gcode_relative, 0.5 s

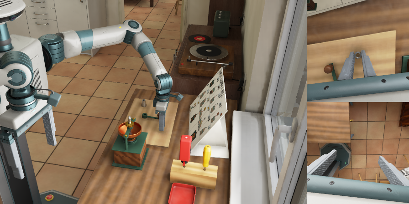R 449 -357 461, 0 0 -100, 0 -100 0, 128. L 526 435 35, -1 0 -100, 17 -99 0, 21. Base. Camera 987 -892 1080, -30 79 -54, 93 36 1

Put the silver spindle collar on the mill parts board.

T2 G91 G1 X1.0 Y-0.8 Z-4.6 A0.0 B0.0 C0.0 S11.6
